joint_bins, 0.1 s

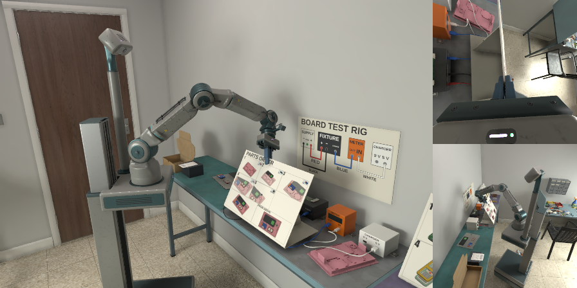R joints 17 47 31 77 -57 87 -99, 633 -114 282, -16 -60 -78, -77 -42 48, 3. Torso joints 599. Base. Camera 332 -1324 701, 6 97 -26, 100 -7 -4

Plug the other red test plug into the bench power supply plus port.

128 130 127 128 127 127 129 0 128 128 128 128
